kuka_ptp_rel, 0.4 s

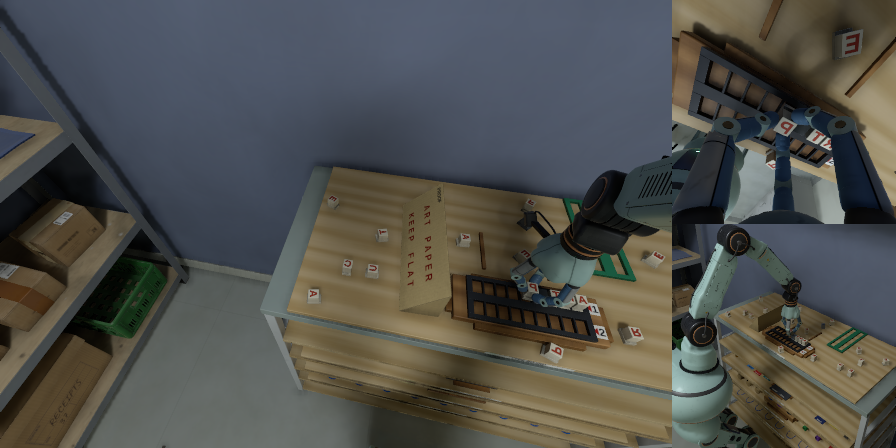R joints 14 16 114 4 41 73, 404 -100 930, 1 0 -100, 0 -100 0, 19, tips 0 -15 145, 17 9 146, -16 7 146. Torso joints 248. Base. Camera 48 225 1489, 61 12 -78, 20 -98 0

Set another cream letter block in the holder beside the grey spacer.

PTP_REL {A1 0.31, A2 0.79, A3 0.17, A4 0.16, A5 -0.92, A6 -2.01}
GRIP(3.7)
